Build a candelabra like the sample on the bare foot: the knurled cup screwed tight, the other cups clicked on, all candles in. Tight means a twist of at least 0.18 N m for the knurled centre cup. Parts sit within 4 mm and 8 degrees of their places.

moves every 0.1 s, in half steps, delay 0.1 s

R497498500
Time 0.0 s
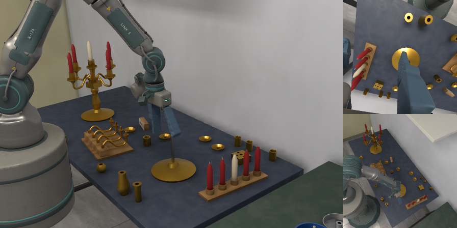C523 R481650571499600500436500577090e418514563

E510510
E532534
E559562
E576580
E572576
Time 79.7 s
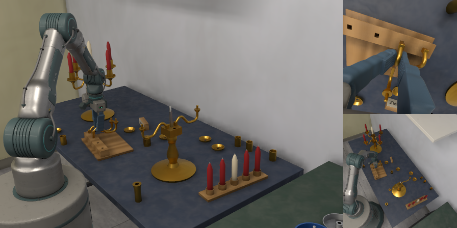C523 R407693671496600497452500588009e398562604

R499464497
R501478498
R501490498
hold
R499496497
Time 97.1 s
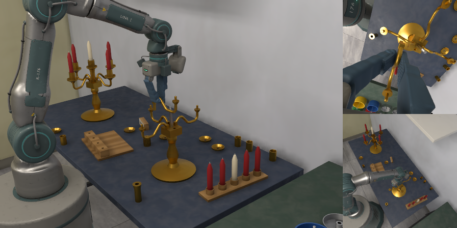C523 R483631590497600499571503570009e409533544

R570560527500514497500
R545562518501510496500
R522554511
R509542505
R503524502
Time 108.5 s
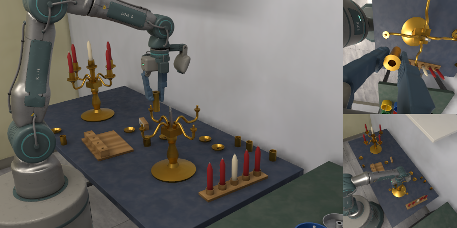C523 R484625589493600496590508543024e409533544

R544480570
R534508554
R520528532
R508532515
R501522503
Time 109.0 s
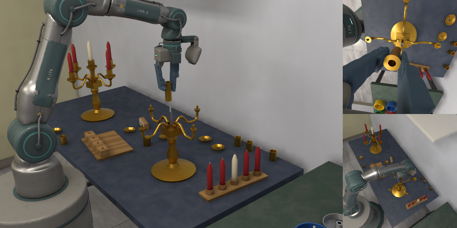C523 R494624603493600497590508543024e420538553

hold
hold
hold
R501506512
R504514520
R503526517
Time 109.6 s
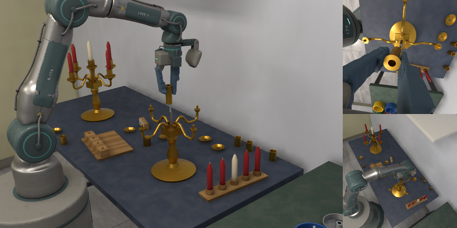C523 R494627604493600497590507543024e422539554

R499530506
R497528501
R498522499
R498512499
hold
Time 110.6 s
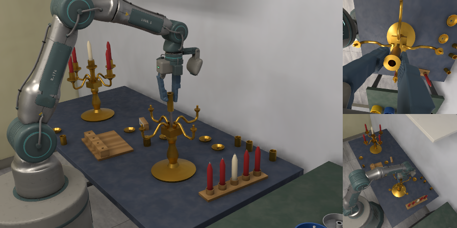C523 R495635607493600497590507543024e424540557

R498508499
R498508499
R498510499
R498508499
hold
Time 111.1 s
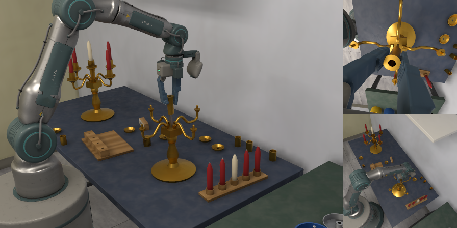C523 R495638607493600497590507543024e425541557

hold
R496496498
hold
R498506499
R498526499
R498544499
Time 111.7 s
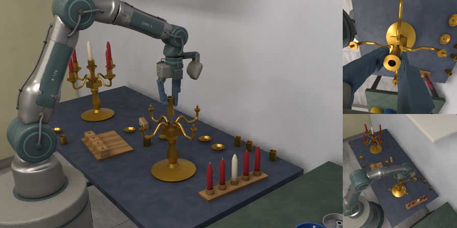C523 R495639606493600497590507543024e425541557

R498550499
R498546499
R498534499
R498520499
hold
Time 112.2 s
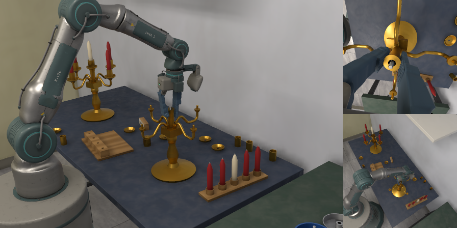C523 R495652607493600497590507543024e429543560

R496500498
hold
hold
R498496499
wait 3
R498498499500500500519
hold
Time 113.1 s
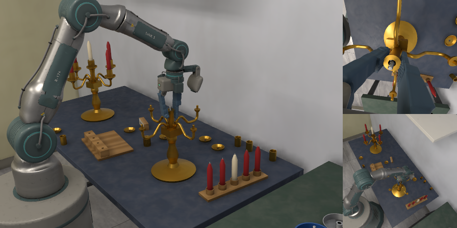C523 R495652606493600497590507543024e429543560

hold
hold
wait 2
R500480500
R502462501
R502448501
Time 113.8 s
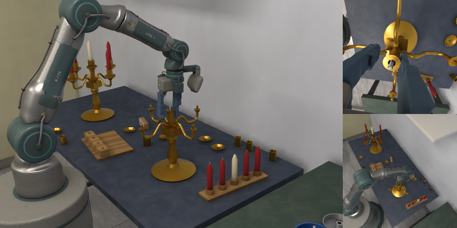C523 R495651607493600497590507543043e429543560

R500448500
R498446499
R498446504
R496456527
R496476556
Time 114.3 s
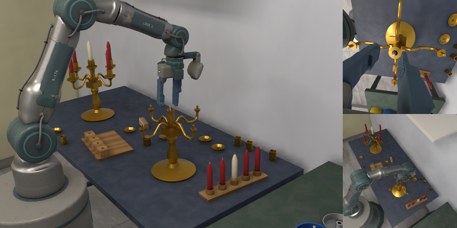C523 R495638607493600497590507543043e426541557

R501518582
R511556594
R521580594497496496500
R532586591497490492500
R542588583495482487500
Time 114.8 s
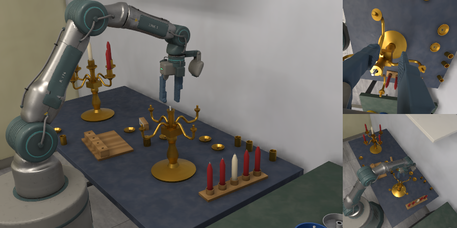C523 R497642624493600496590508543043e433550570

R553588577494476481527
R564586570493470476500
R573584564494468472500
R586580555495468472500
R594578548496468472500
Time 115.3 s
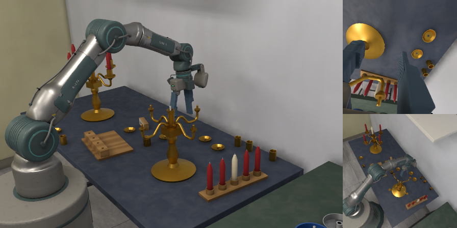C523 R512667646511599489579498561070e442569588

R599572532498470472500
R595566519499474475500
R583558506500478480500
R567554499502484485500
R546546495501490489500
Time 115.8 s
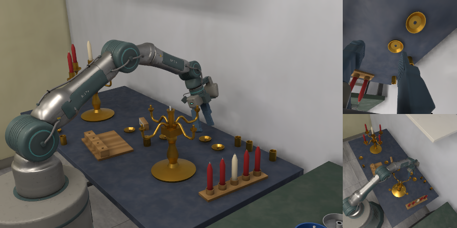C523 R535686654532594492561486578070e451588596

R531536493
R516518495
R505504496502498499500
R499496498
hold
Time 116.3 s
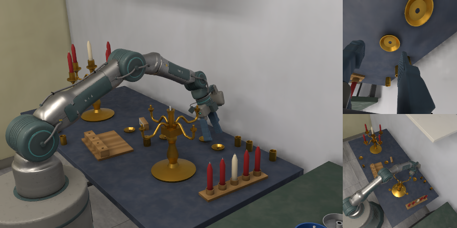C523 R542694654537593494556483581070e455595597

hold
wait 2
R498496497
hold
hold
R498498497
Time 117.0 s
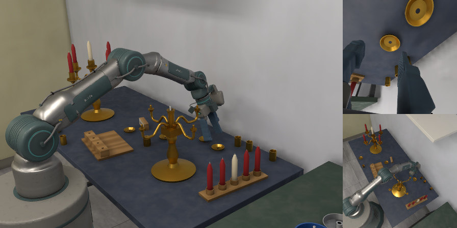C523 R542694654537593494556483581070e455594596

hold
hold
R506516498
R513536497
R518552496
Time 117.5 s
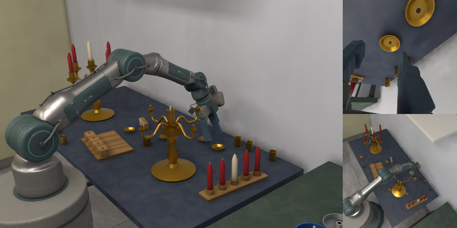C523 R542696653537593494556483581070e455595597

R518550497
R512542493
R508530491
R504512492
hold
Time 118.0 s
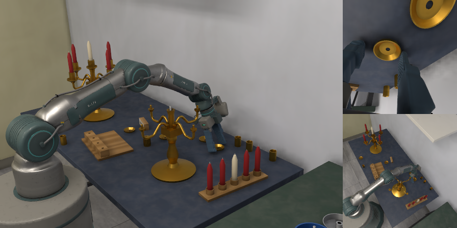C523 R546707652537593494556483581070e459605597

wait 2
R498498497500500500460
R498498497500500500460
R498498497500500500460
hold
R500498500500500497460
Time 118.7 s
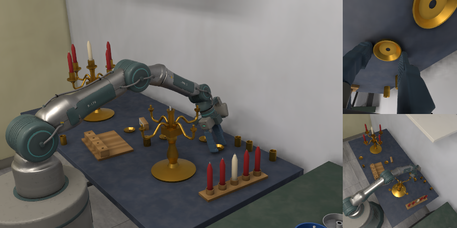C523 R546707652537593494556483581055e459605597

R498498501502500499490
R497498500500500500490
R498498497500500500490
hold
hold
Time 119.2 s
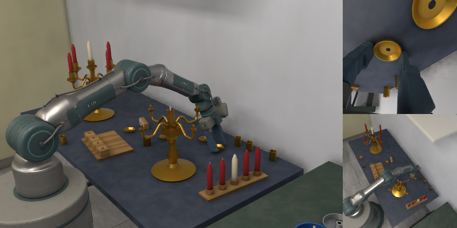C523 R546707652537593494556483581054e459605597

hold
R499498498
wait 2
R499484498
R499472498
R499464498
R498468497
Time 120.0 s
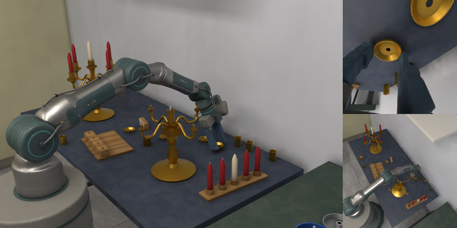C523 R546704652538592494556483581054e458603597

R499478498
hold
hold
R499472496
R500442487
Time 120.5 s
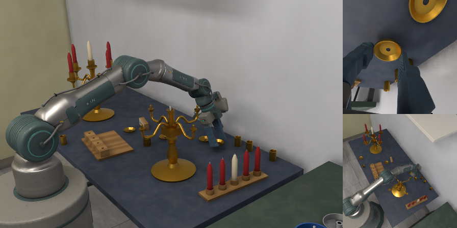C523 R546701652537593494556483581054e458601597

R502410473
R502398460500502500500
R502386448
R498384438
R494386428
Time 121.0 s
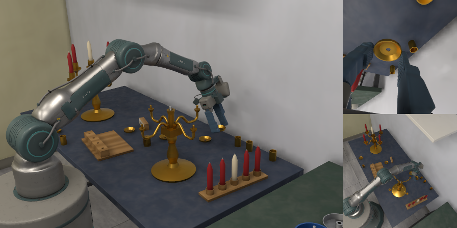C523 R547681645538592494556482581054e455585590

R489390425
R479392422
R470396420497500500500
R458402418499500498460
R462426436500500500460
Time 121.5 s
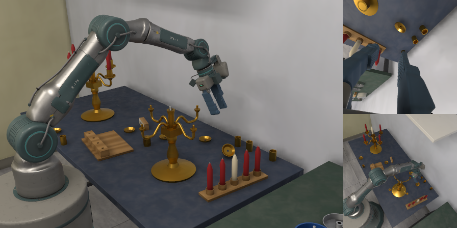C523 R543651624539592494555482581044e446562575

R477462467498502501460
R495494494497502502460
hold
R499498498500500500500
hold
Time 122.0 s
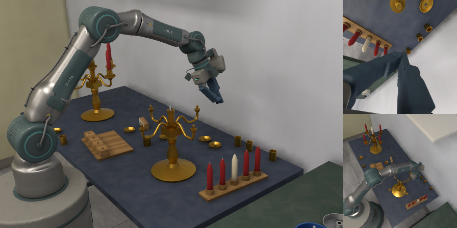C523 R539644618538592494556482581000e440554569

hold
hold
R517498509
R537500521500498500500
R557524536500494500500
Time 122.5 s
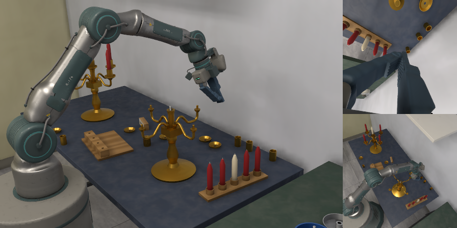C523 R541644619539592494556482581000e441555569

R564550549500490500500
R559574561500488500500
R546584570502488499500
R527590577502486499500
R507592579502484499540
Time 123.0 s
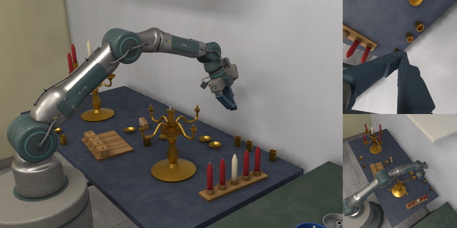C523 R555660634538593497549483585000e455574580

R482592580501484497540
R460588577501486497540
R443578571502486499540
R436568559502488499540
R436556546502490499531
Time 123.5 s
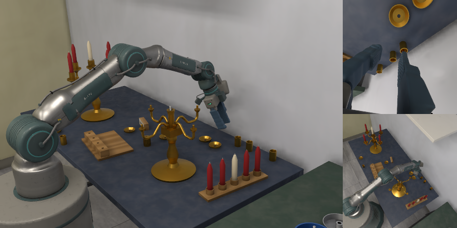C523 R550681651538593501539483591039e457589591

R443546534500492500500
R459538521
R475532513501498502500
R489518505
hold
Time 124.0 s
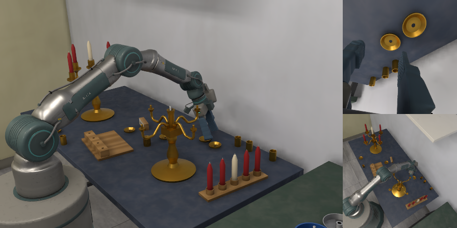C523 R538694659538593503534483593070e453591597

R497496499
hold
hold
hold
R506516499
R512534503
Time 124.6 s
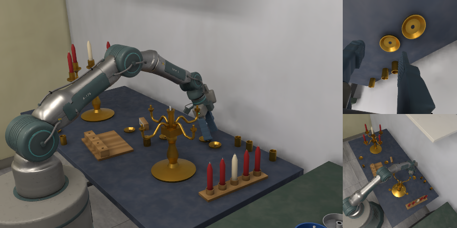C523 R538694660538593504534483593070e453591597

R518550501
R518548501
R515540495
R508528494
R503514492
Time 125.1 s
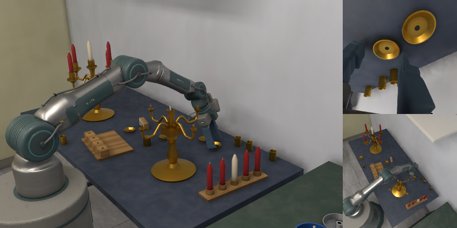C523 R542706660537593503534483593070e456602598

hold
hold
hold
R497496499500498500460
R497496499500498500460
R499496498500500500460
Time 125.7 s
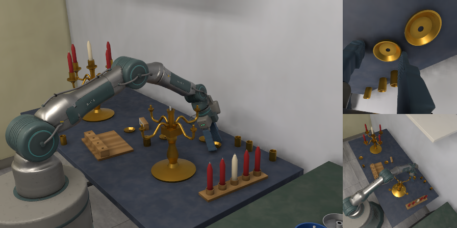C523 R542707660537593504533483593070e457603598

R499498498502500499460
R499498498502500499490
R497498499500500500490
R499498498500500500490
hold
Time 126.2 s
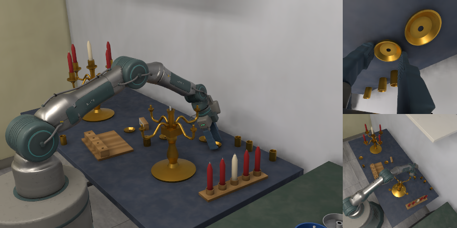C523 R542707660537593504533483593053e457602598

hold
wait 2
R497484499
R497472499
R499464498
R498468496
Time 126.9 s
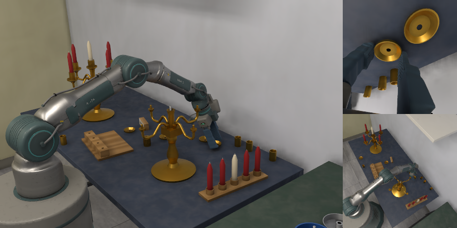C523 R542705660538593504533482593053e456600598

R498478496
hold
hold
hold
R501472491
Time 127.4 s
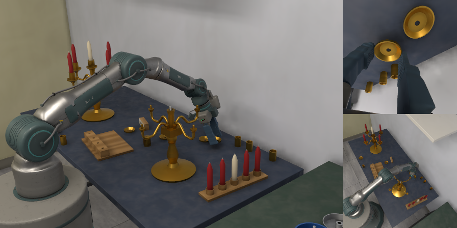C523 R542701659538593504533482593053e456598597

R502448484
R506418469499500498500
R505408455
R506394443
R503390436
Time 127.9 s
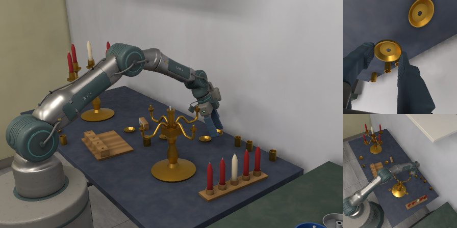C523 R543688654539592504533482593053e454587593

R498392429
R494394424
R486398421
R477400421
R466406421
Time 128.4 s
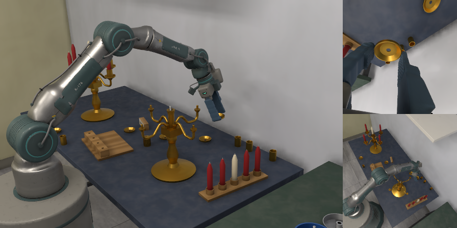C523 R543661636539592505533482593053e448566579

R457408420497502499500
R445416421
R433422424
R417434429
R406444438
